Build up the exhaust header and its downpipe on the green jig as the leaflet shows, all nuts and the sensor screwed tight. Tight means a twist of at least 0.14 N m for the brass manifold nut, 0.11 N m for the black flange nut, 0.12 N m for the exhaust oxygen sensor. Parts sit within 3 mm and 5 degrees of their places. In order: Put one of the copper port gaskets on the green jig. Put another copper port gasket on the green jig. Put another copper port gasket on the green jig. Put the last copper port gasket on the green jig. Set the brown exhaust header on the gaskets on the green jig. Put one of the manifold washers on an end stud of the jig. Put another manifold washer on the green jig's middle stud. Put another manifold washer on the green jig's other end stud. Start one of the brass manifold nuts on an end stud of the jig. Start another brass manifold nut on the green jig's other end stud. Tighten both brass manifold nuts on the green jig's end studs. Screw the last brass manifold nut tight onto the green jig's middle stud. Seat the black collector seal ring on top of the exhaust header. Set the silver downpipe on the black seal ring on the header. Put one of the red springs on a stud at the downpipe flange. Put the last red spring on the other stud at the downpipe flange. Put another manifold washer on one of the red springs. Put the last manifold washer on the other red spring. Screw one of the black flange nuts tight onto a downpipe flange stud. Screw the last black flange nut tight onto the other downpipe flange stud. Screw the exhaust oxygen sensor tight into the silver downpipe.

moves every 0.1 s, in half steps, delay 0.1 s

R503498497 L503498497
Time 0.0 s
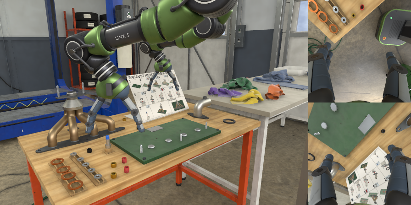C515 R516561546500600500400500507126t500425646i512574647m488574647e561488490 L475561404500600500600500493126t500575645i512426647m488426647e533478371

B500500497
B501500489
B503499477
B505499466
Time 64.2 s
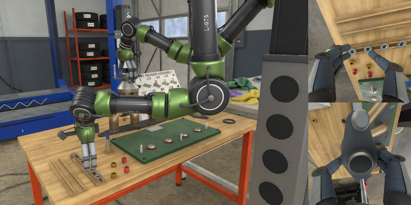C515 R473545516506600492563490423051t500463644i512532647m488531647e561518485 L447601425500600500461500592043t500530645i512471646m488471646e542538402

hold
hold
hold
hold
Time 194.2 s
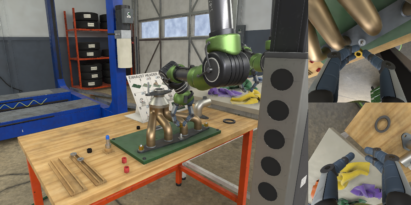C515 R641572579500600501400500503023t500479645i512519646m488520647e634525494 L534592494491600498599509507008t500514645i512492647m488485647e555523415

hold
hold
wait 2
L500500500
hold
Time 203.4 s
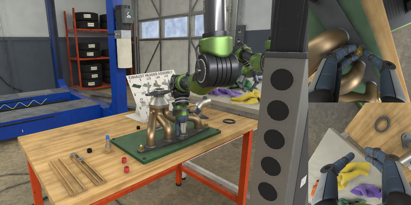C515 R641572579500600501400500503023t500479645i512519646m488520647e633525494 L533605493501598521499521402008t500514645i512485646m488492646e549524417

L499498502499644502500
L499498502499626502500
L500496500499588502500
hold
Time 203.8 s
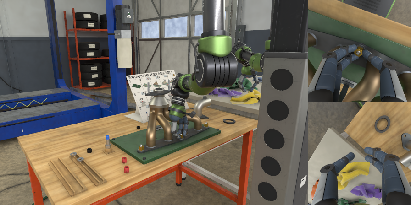C515 R641572579500600501400500503023t500479645i512519646m488520647e633525494 L533605494513598515438520424008t500514645i512485646m488492646e548523416

hold
hold
hold
hold
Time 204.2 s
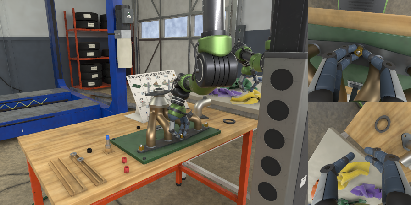C515 R641572579500600501400500503023t500479645i512519646m488520647e634525494 L533605494516598512423520439008t500514645i512485646m488492646e548523416

L504498495500502500500t500489495i500508497m500508496
Lt500496499i500503499m500503499
Lt500501500i500499500m500499500
Lt500502500i500498500m500498500
Lt500503500i500497500m500497500
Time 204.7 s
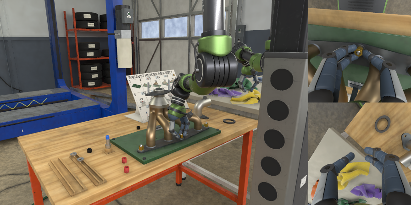C515 R641572579500600501400500503023t500479645i512519646m488520647e634525494 L533605494516598512423520439010t500515645i512484646m488491647e548523416

Lt500504500i500496500m500496500
L501498496t500505500i500495500m500490499
Lt500503500i500497500m500489499
Li500500501m500490499
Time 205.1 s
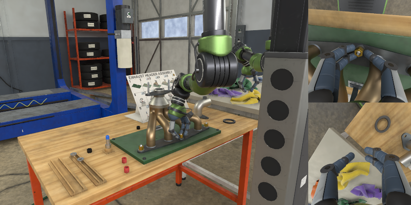C515 R641572579500600501400500503023t500479645i512519646m488520647e634525494 L533605493516598511423520439020t500519645i512480646m488486647e548523415

L500496500502496501500
L503490500502468501500
L503484500502432501500i500501500m500496501
L506486499500392500500
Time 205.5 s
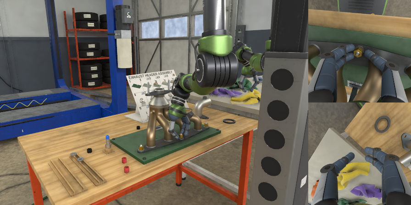C515 R641572578500600501400500503023t500479645i512519646m488520647e634525494 L533605493515598512425520437024t500521645i512480647m488480645e548523415

L506490499500366500500
L507496501498350499500m500496502
L506498499498344499500m500497502
L506498499498342499500m500501501
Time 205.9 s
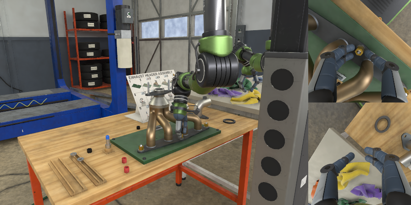C515 R641572578500600501400500503023t500479645i512519646m488520647e634525494 L534603493507598519466520408025t500521645i512480647m488478646e549523416

L506500499498342499500i500498500m500504499
L507502501498342499500m500504499
L507506501500344497500
L507510501500354497500
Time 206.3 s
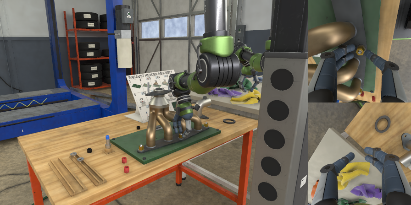C515 R641572579500600501400500503023t500479645i512519646m488520647e634525494 L534603494488598517554521419024t500521645i512480647m488479647e550524417

L506510502500372497500
L504508501500410497500
hold
hold
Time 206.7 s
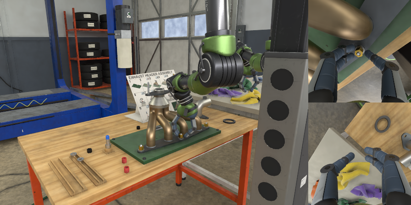C515 R641572579500600501400500503023t500479645i512519646m488520647e634525494 L535604494481598506594520474023t500521645i512480647m488480646e551523416

hold
L500500497
hold
hold
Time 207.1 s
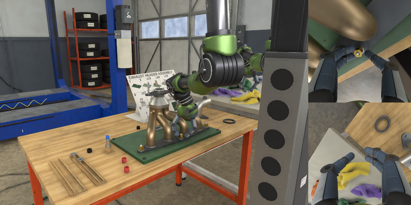C515 R641572579500600501400500503023t500479645i512519646m488520647e634525494 L535605494481598504596519482023t500521645i512480647m488481646e552523415

hold
L500500497499520502500t500496500i500505500m500504500
L498500496499538502500
L500500497499538502500i500505500m500504500
Lt500496501i500501500m500505500
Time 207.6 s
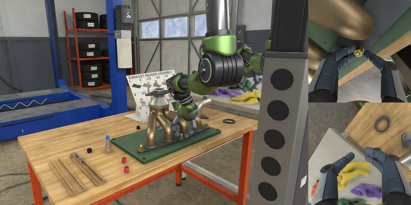C515 R641572579500600501400500503023t500479645i512519646m488520647e634525494 L535605494481598505595520475018t500518645i512483647m488483646e551523416

Li500499500
L501498498t500496500m500505500
Lt500500499m500506500
L501498498502504501500
L500500497502530501500m500507499
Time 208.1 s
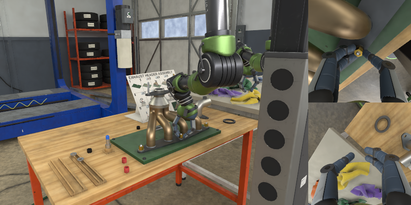C515 R641572579500600501400500503023t500479645i512519646m488520647e634525494 L535605494481598507592520465014t500515646i512483647m488486648e551523416

L498500496500562500500m500508499
L498500496500598500500t500501501m500508499
L497500495500622500500t500495499i500505499m500507497
L497500498500638500500t500489496i500510497m500510495
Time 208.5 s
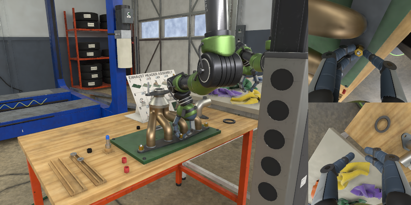C515 R641572579500600501400500503023t500479645i512519646m488520647e634525494 L534605493483598512580521444013t500516645i512483647m488490648e551523416

L497500498498644499500t500484493i500513495m500513493
L496498499498646499500
L496498499498646499500t500485494i500511496m500513494
L496498499499648502500
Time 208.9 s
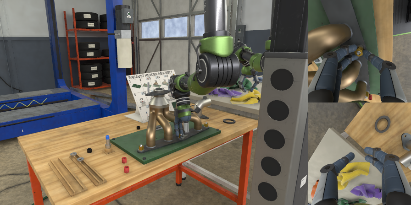C515 R641572579500600501400500503023t500479645i512519646m488520647e634525494 L533605493496598521522521405009t500515645i512486646m488492647e550524417

L494498501499646502500
L496498502499636502500
L497498500499618502500
L498498499499584502500
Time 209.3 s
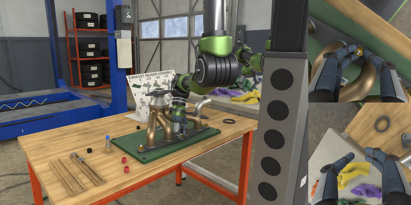C515 R641572579500600501400500503023t500479645i512519646m488520647e634525494 L533605493511598518450521416009t500514645i512486646m488492647e549523416

hold
L500498497
hold
hold
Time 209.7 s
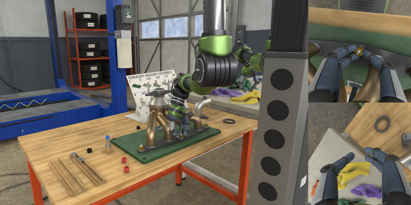C515 R641572579500600501400500503023t500479645i512519646m488520647e634525494 L533605494516598512424520439008t500514645i512485646m488492647e548523416

hold
Lt500489496i500509497m500509496
L501498496502502501500t500496499i500503499m500503499
Lt500501500i500499500m500499500
Lt500502500i500498500m500498500
